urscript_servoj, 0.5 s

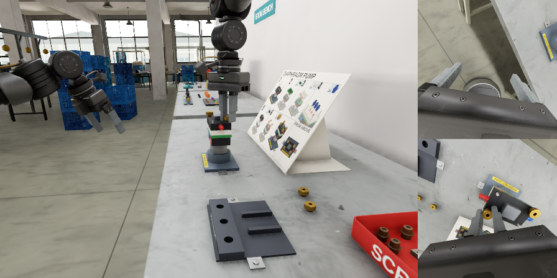R joints 81 17 -104 72 -72 -3 -24, 578 -176 154, -1 0 -100, 19 98 0, 20. L joints -6 2 -16 122 0 -91 16, 427 157 111, 40 -11 -91, -3 -99 11, 110. Torso joints 910. Base. Camera -7 -512 298, 79 54 -29, 56 -83 -2
servoj([1.4214, 0.3009, -1.8111, 1.2607, -1.2605, -0.0468, -0.4123]) # right
rq_move(208) # right
servoj([-0.1008, 0.0355, -0.2866, 2.1208, 0.0063, -1.5811, 0.2808]) # left
rq_move(0) # left
set_torso([0.910])
set_base([0.000, 0.000, 0.0000])

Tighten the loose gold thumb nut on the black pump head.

servoj([1.4032, 0.2995, -1.7745, 1.2468, -1.2829, -0.0764, 0.8159]) # right
rq_move(254) # right
servoj([-0.1055, 0.0358, -0.2852, 2.1130, 0.0066, -1.5680, 0.2791]) # left
set_torso([0.914])
set_base([0.000, 0.000, -0.0003])
